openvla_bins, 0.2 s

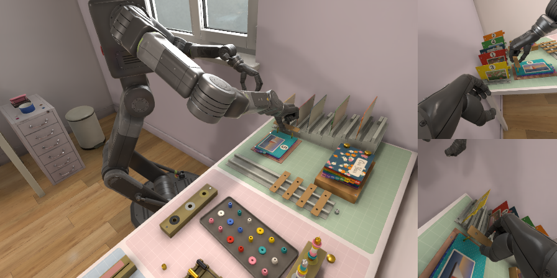R 320 -58 990, 34 71 61, 64 -65 41, 9, tips 15 29 125, 15 64 125, 6 43 72, -10 40 64, -22 39 58. L 206 -233 1157, 12 96 26, -92 1 39, 31, tips 15 -24 124, 21 -70 125, 4 -69 125, -12 -70 122, -28 -72 109. Base. Camera 644, -7 -79 -60

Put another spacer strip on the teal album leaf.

128 135 134 126 129 130 15 128 128 128 128 128 128 128 128 128 128 128 128 128 128 128 128 128 128 128 128 128 82 128 128 128 128 128 128 128 128 128 128 128 128 128 128 128 128 128 128
